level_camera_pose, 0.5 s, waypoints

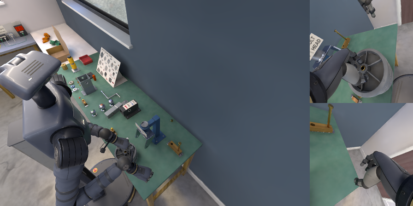R -75 1020 288, 0 100 1, 99 1 -17, 28, tips 15 17 124, 15 76 125, 6 44 75, -10 40 66, -22 40 60. L -234 1065 460, 2 100 -2, -99 2 17, 29, tips 15 -16 124, 15 -77 125, 6 -44 73, -10 -41 64, -22 -40 56. Base. Camera 1178, -1 76 65, 100 2 0
R481755322500600501599501483028t500500500i500500500m500500500r500500500l500500500 L442766365502600498401502517029t500500500i500500500m500500500r500500500l500500500 B500500500

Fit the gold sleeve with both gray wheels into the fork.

Rm500501500 L442758365502600498401502517028t500499500r500501502l500500503
